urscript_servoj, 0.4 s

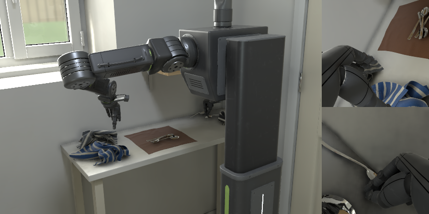R joints 30 49 -49 71 39 -25 26, 591 -374 815, 18 1 -98, 98 4 18, 0, tips 12 34 104, 19 39 105, 4 40 105, -9 35 50, -18 34 45. L joints 45 89 -74 130 58 -33 18, 382 281 951, 0 0 -100, -82 57 0, 81, tips 13 10 103, 18 -89 104, 3 -90 105, -11 -90 102, -24 -88 86. Torso joints 801. Base. Camera -877 833 1420, 82 -50 -29, -53 -85 -3
servoj([0.5221, 0.8635, -0.8474, 1.2428, 0.6886, -0.4290, 0.4483]) # right
rq_move(255) # right
set_thumb([0.012, 0.034, 0.104]) # right
set_index([0.019, 0.039, 0.105]) # right
set_middle([0.004, 0.040, 0.105]) # right
set_ring([-0.009, 0.035, 0.050]) # right
set_little([-0.018, 0.034, 0.045]) # right
servoj([0.7855, 1.5546, -1.2930, 2.2749, 1.0200, -0.5683, 0.3093]) # left
rq_move(0) # left
set_thumb([0.013, 0.010, 0.103]) # left
set_index([0.018, -0.089, 0.104]) # left
set_middle([0.003, -0.090, 0.105]) # left
set_ring([-0.011, -0.090, 0.102]) # left
set_little([-0.024, -0.088, 0.086]) # left
set_torso([0.801])
set_base([0.000, 0.000, 0.0000])

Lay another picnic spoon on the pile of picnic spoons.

servoj([0.4889, 0.8789, -0.8147, 1.2771, 0.6452, -0.3952, 0.4767]) # right
rq_move(250) # right
set_thumb([0.012, 0.030, 0.104]) # right
set_index([0.021, 0.048, 0.107]) # right
set_middle([0.006, 0.047, 0.105]) # right
set_ring([-0.009, 0.035, 0.053]) # right
set_little([-0.017, 0.032, 0.048]) # right
servoj([0.7854, 1.5551, -1.2931, 2.2755, 1.0192, -0.5680, 0.3100]) # left
